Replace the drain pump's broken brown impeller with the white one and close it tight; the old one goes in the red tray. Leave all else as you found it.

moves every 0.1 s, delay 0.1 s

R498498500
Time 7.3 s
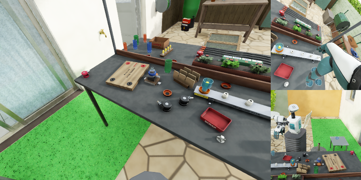C543 R601544325500600500583500556096t515488623i521606624m504606625r487607622l472604602e565556261 E556539

E493501
E475504
E448508
E417512
E389516
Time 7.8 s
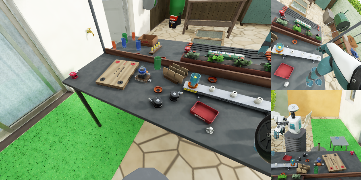C545 R582543342500600500571500570096t515488623i521606624m504606625r487607622l472604602e558555273 E546541

E365520
R499499499 E348523
E338524
E335524
E340524
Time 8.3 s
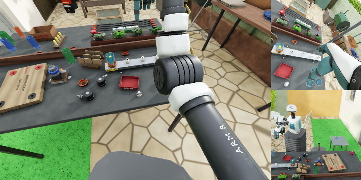C555 R475540370500600500499500600096t515488623i521606624m504606625r487607622l472604602e508552305 E499548

E352522
E371519
E395515
E425511
hold
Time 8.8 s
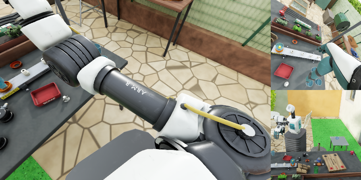C559 R393539327500600500437500578096t515488623i521606624m504606625r487607622l472604602e460551297 E461553

hold
hold
hold
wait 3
R500498498
R500494498e501495500
